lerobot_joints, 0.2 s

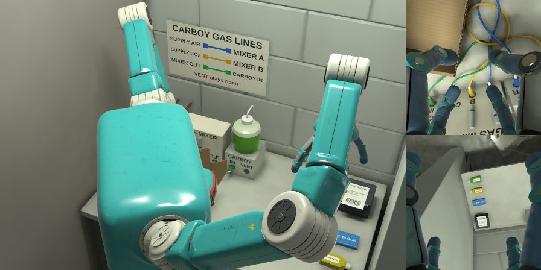R joints 127 63 -75 86 131 -116 -28, 362 -211 708, 0 0 -100, 0 100 0, 126, tips 0 -73 123, 72 0 123, 0 72 123, -72 0 123. L joints 15 121 -91 142 36 -24 53, 71 489 196, -1 0 -100, -99 12 1, 49, tips 0 31 123, 31 0 123, 0 -31 123, -31 0 123. Torso joints 629. Base. Camera -12 -948 1426, 12 77 -63, 99 -16 -2
{"right_j1.pos": 127.0, "right_j2.pos": 62.6, "right_j3.pos": -75.0, "right_j4.pos": 86.3, "right_j5.pos": 130.7, "right_j6.pos": -115.6, "right_j7.pos": -28.4, "right_grip.pos": 100, "right_thumb_x.pos": 0.0, "right_thumb_y.pos": -72.6, "right_thumb_z.pos": 123.2, "right_index_x.pos": 72.4, "right_index_y.pos": 0.0, "right_index_z.pos": 123.3, "right_middle_x.pos": 0.0, "right_middle_y.pos": 72.4, "right_middle_z.pos": 123.3, "right_ring_x.pos": -72.4, "right_ring_y.pos": 0.0, "right_ring_z.pos": 123.3, "left_j1.pos": 14.7, "left_j2.pos": 121.0, "left_j3.pos": -90.6, "left_j4.pos": 141.6, "left_j5.pos": 36.2, "left_j6.pos": -24.3, "left_j7.pos": 53.3, "left_grip.pos": 39, "left_thumb_x.pos": 0.0, "left_thumb_y.pos": 31.2, "left_thumb_z.pos": 123.2, "left_index_x.pos": 31.2, "left_index_y.pos": 0.0, "left_index_z.pos": 122.6, "left_middle_x.pos": 0.0, "left_middle_y.pos": -31.4, "left_middle_z.pos": 123.0, "left_ring_x.pos": -31.2, "left_ring_y.pos": 0.0, "left_ring_z.pos": 123.2, "t1.pos": 629.2, "forward.pos": 0.0, "left.pos": 0.0, "turn_left.pos": 0.0}

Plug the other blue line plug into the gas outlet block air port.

{"right_j1.pos": 127.0, "right_j2.pos": 62.5, "right_j3.pos": -75.0, "right_j4.pos": 86.3, "right_j5.pos": 130.7, "right_j6.pos": -115.6, "right_j7.pos": -28.4, "right_grip.pos": 100, "right_thumb_x.pos": 0.0, "right_thumb_y.pos": -72.5, "right_thumb_z.pos": 123.2, "right_index_x.pos": 72.3, "right_index_y.pos": 0.0, "right_index_z.pos": 123.3, "right_middle_x.pos": 0.0, "right_middle_y.pos": 72.3, "right_middle_z.pos": 123.3, "right_ring_x.pos": -72.3, "right_ring_y.pos": 0.0, "right_ring_z.pos": 123.3, "left_j1.pos": 14.8, "left_j2.pos": 117.9, "left_j3.pos": -92.3, "left_j4.pos": 141.1, "left_j5.pos": 30.3, "left_j6.pos": -26.0, "left_j7.pos": 55.6, "left_grip.pos": 39, "left_thumb_x.pos": 0.0, "left_thumb_y.pos": 30.9, "left_thumb_z.pos": 123.4, "left_index_x.pos": 30.7, "left_index_y.pos": 0.0, "left_index_z.pos": 122.1, "left_middle_x.pos": 0.0, "left_middle_y.pos": -31.4, "left_middle_z.pos": 122.8, "left_ring_x.pos": -31.4, "left_ring_y.pos": 0.0, "left_ring_z.pos": 122.8, "t1.pos": 629.2, "forward.pos": 0.0, "left.pos": 0.0, "turn_left.pos": 0.0}
